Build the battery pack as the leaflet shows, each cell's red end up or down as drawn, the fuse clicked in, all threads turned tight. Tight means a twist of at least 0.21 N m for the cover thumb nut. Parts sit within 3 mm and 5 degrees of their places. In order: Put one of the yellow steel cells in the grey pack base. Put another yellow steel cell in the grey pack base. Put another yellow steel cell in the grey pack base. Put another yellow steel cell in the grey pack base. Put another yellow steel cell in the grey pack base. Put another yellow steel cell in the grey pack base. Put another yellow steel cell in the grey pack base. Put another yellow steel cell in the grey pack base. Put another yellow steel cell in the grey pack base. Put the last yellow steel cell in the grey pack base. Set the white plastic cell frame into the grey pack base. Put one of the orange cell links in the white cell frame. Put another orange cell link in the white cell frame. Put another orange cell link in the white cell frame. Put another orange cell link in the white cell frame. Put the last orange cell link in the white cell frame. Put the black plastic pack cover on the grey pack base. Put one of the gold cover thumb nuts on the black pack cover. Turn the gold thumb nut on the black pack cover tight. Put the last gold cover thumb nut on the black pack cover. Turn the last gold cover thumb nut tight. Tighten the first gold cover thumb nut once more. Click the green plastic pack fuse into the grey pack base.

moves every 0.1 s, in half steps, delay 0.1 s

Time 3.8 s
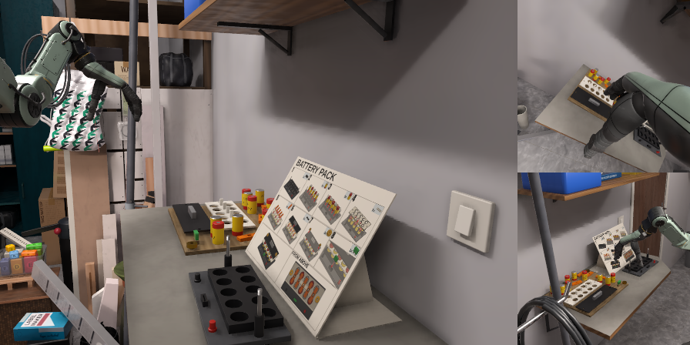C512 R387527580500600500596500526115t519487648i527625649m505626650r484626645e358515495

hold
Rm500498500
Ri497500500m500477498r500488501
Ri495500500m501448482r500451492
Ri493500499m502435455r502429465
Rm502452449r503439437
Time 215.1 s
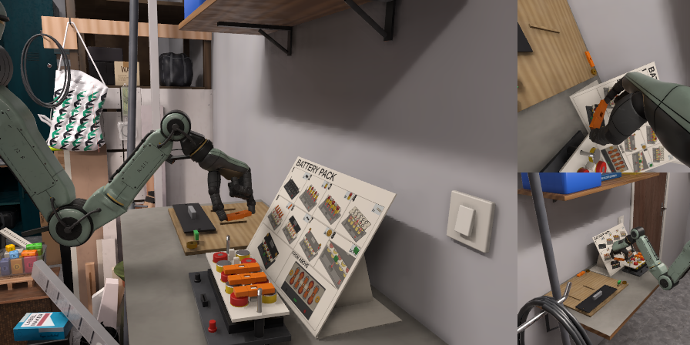C512 R487579504525591467581499559046t520513649i519602650m508553577r487551568e389585495

R506480394497530500500
R506482394498528501500
R506484397498528501500
R505498405498526501500
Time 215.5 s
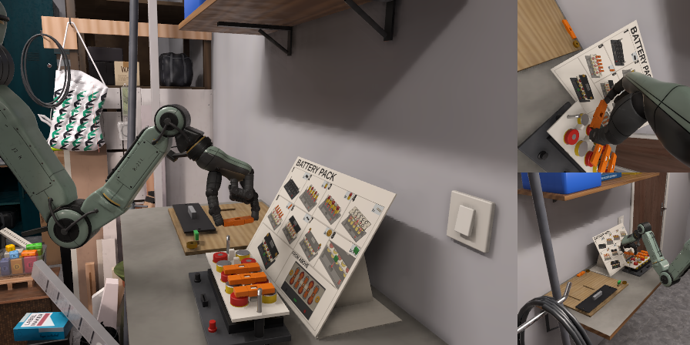C512 R488575480517591462592500540046t520513649i519602650m508553577r487551568e392583488

R505528425498520501500t499507499
R502550450497514500500
R500558477
R499550493499502498500
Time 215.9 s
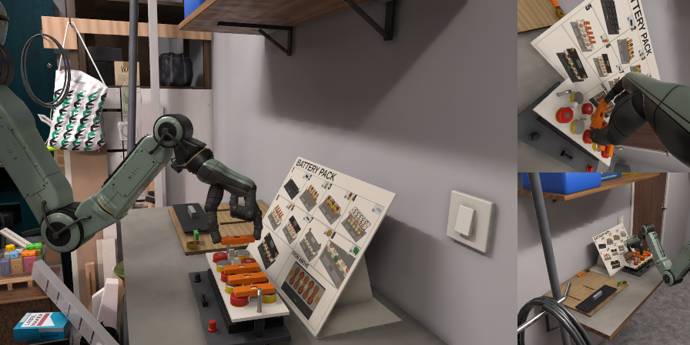C512 R488582465511591460596500527046t519513648i519602650m508553577r487551568e391584484

R500528500t501506500i501494500
Ri501495500m500500501r500500501
Rt501505500
Rt500505500m500500502r500499502
hold
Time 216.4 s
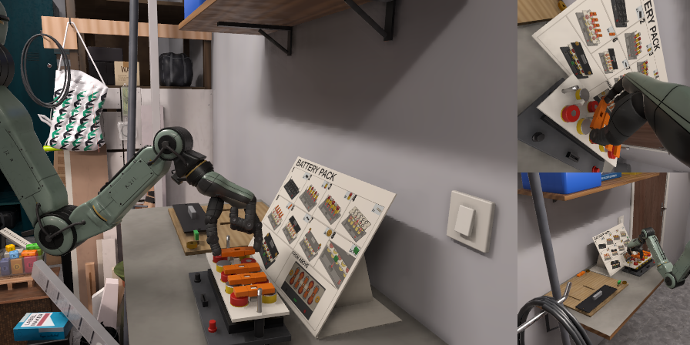C512 R488587465511591459596500526046t519513649i520602650m508553578r487551570e387586484

hold
R497502500
R497506500500502500500
R497506500
R498506501
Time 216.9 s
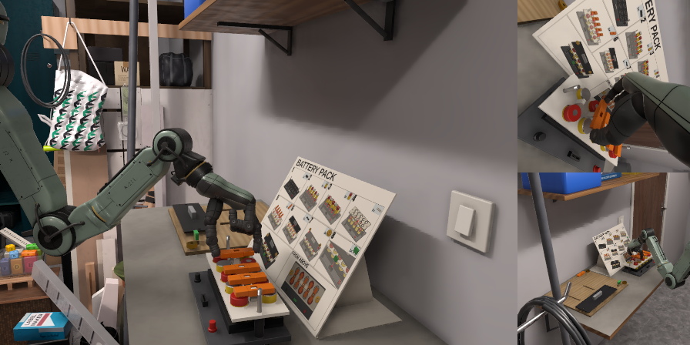C512 R488588465511591459597500526046t519513649i520602650m508553579r487550570e386586484

R500506500
R500506500
R500506500t501506500
R500508500
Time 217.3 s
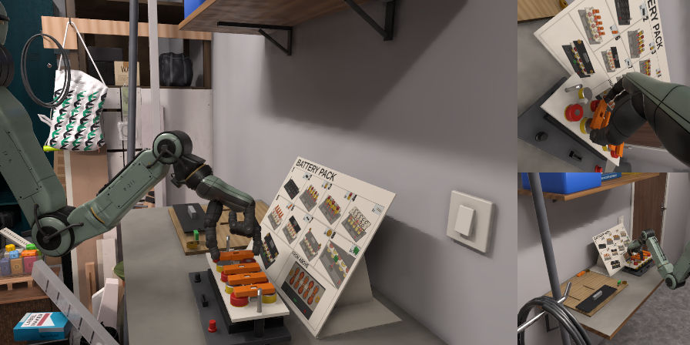C512 R488589465511591459597500526046t519513649i520602650m508553579r487550570e385587484

R500508500
R500508500
R498506501
hold
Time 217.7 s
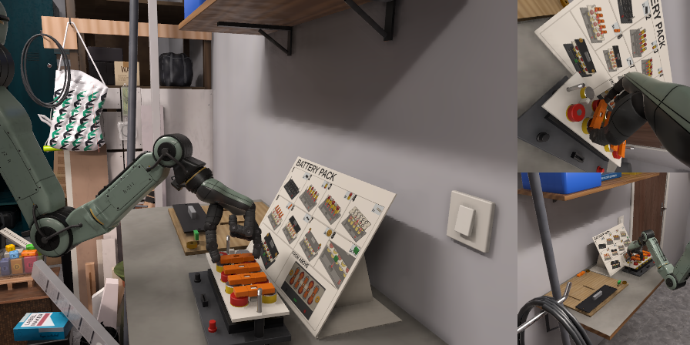C512 R488591465511591459597500526046t520513649i520602650m508553579r487550570e384587484

hold
Rt500504500i500496500
R500500500t500501500i500499500
Rt500499500i500501500
hold
